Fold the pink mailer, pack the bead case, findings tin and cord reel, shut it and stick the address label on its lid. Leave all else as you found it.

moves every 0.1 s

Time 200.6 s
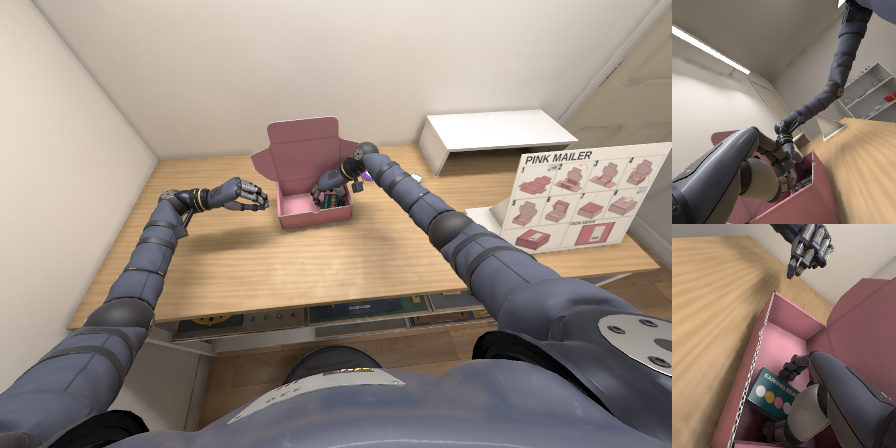C555 R500649376500600500400500508067t515506625i524586625m507589625r490541562l478540556e567598311 L453623352577562515439579488005t515464625i523443625m506443626r490460566l479461560e410608268 E490555

Rt500502500i500499500m500499500r500499504l501500503
R500497500t500511500i499495500m500495500r500499502l501500501
R500479500t501519499i499491500m500490499r500500498l501500499
R500459499t501523497i499489499m500488498r500500497
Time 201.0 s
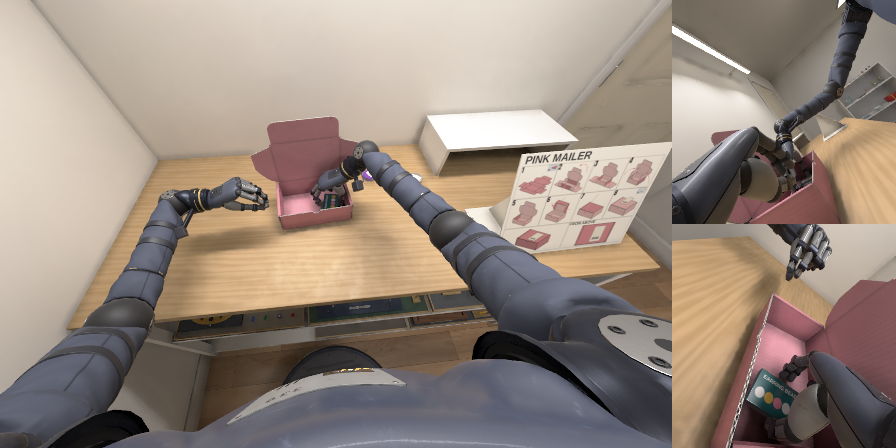C555 R500646376500600500400500508054t515514625i523582625m507585625r490540564l479540558e567598311 L453623352577562515439579488005t515464625i523443625m506443626r490460566l479461560e410608268 E490555

R501449497t500493500i500504500m500501500r500500502l500500501
R504452494500501500500r500500502l500499503
R515462497499507500500t499483501r500500502e522490502
R527474500499512500500r500500501
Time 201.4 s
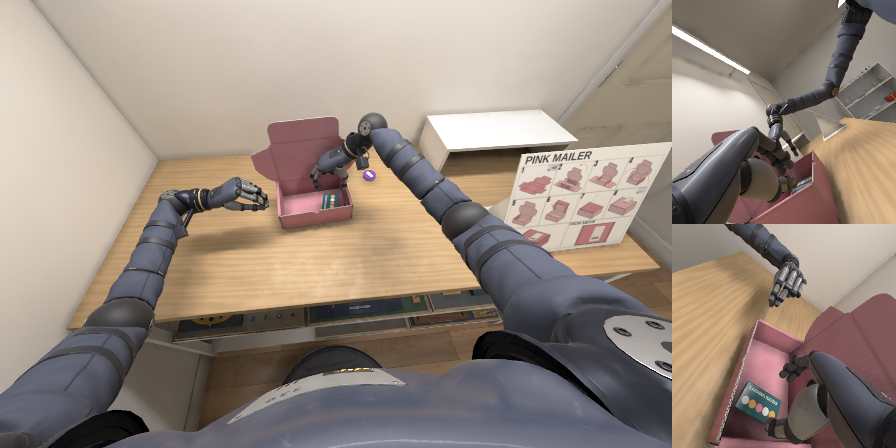C555 R503626375500600500401500513060t515510625i523585625m507585625r490541565l478539559e575593313 L453623352577562515439579488005t515464625i523443625m506443626r490460566l479461560e410608268 E490555

R536488504499515500500
R538497506500517500500
R538499507500518500500
R537500507500518500500
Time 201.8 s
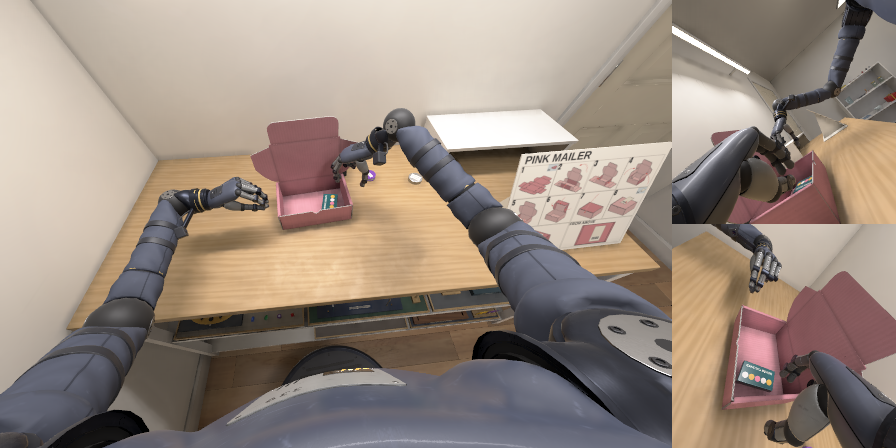C555 R519623377500600500407500537063t515508624i523585625m507586625r490540566l478539560e587594309 L453623352577562515439579488005t515464625i523443625m506443626r490460566l479461560e410608268 E490555

R538500508500517500500
R538500508500517500500
R538499508500518500500
R538500509500518500500
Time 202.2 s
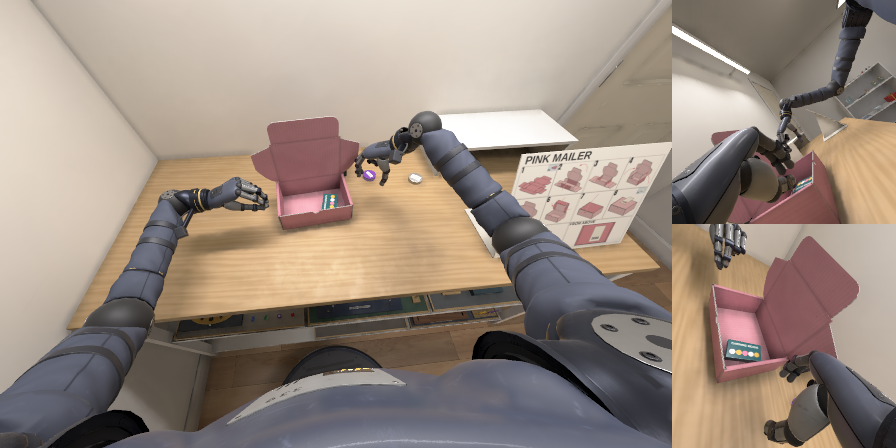C555 R535623380500600500420500560063t515508624i523586625m507586625r490540566l478539560e597594303 L453623352577562515439579488005t515464625i523443625m506443626r490460566l479461560e410608268 E490555

R537500512500517500500
R536500516500517500500
R536500519500518499500
R535500521500518499500
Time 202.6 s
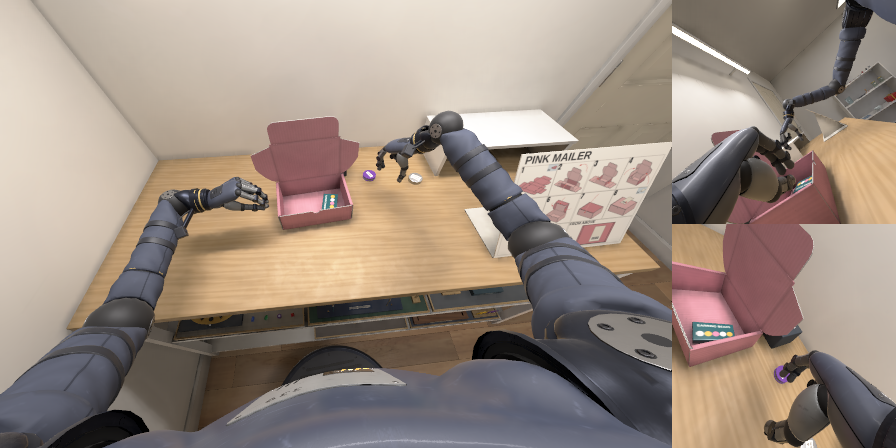C555 R549623386499600500436500577063t515508624i523586625m507586625r490540566l478539560e603593301 L453623352577562515439579488005t515464625i523443625m506443626r490460566l479461560e410608268 E490555

R535499522500518500500
R533500520500517500500
R526500515500517500500
R518500511500516500500
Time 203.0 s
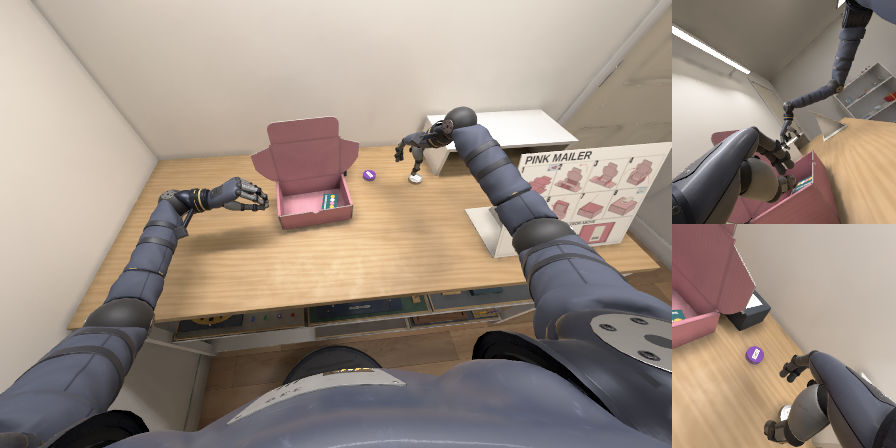C555 R565623395499600499461500592063t515508624i523586625m507586625r490540566l478539560e604591301 L453623352577562515439579488005t515464625i523443625m506443626r490460566l479461560e410608268 E490555

R514501509501516499500
R515505510501516499500
R520515512500513500500
R525525515500509500500
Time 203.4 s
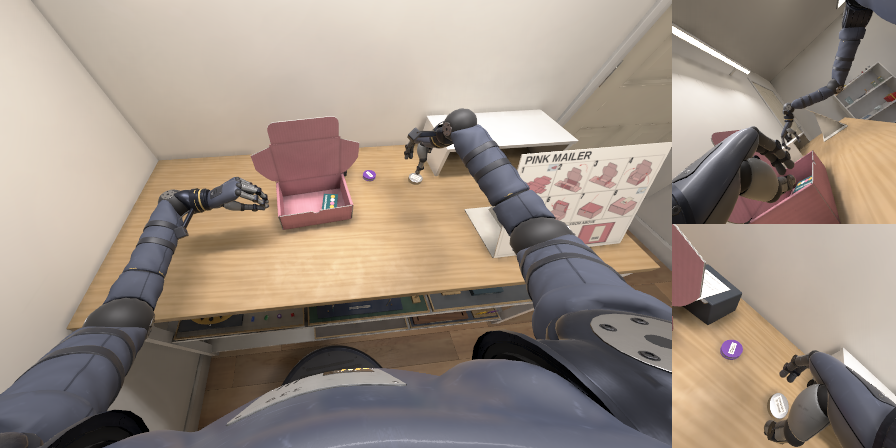C555 R572626400499600500483500598063t515508624i523586625m507586625r490540566l478539560e603592302 L453623352577562515439579488005t515464625i523443625m506443626r490460566l479461560e410608268 E490555

R527532516500505499500
R524532515
R514520508
R505507502
